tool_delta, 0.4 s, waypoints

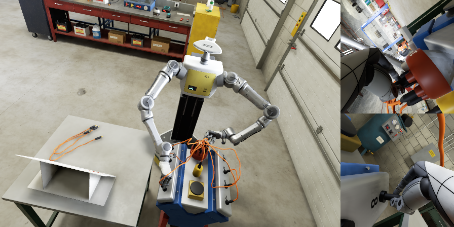R 122 1162 619, -19 87 -46, 31 -39 -87, 1, tips 17 38 134, 17 63 135, 7 48 68, -11 47 61. L 421 1095 942, -56 1 -83, 83 2 -56, 2, tips 16 -36 134, 18 -61 135, 7 -48 68, -11 -47 60. Base. Camera 1200, 10 66 74, 99 -14 0

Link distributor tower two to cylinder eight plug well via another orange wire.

R501500500500500500512t498490500i499510500m500499508r500498509 L500501500500500500502t500501500i500499500m500500500r500500500 B500500500
